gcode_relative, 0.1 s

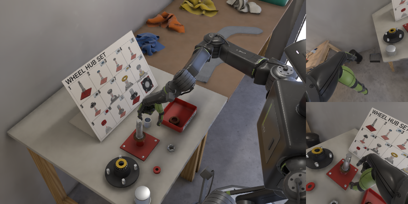R 511 -93 113, 6 30 -95, 98 -19 0, 39, tips 15 10 124, 15 84 126, 7 43 74, -10 40 66, -22 39 59. L 400 361 224, 0 0 -100, -100 0 0, 96, tips 15 12 123, 21 -106 124, 4 -106 125, -13 -107 122, -28 -104 102. Base. Camera 388 635 989, 10 -68 -72, -99 -15 0

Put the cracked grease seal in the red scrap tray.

T1 G91 G1 X9.4 Y10.7 Z0.3 A0.0 B-0.1 C-1.4 S39.0
T2 G91 G1 X0.1 Y0.7 Z-0.2
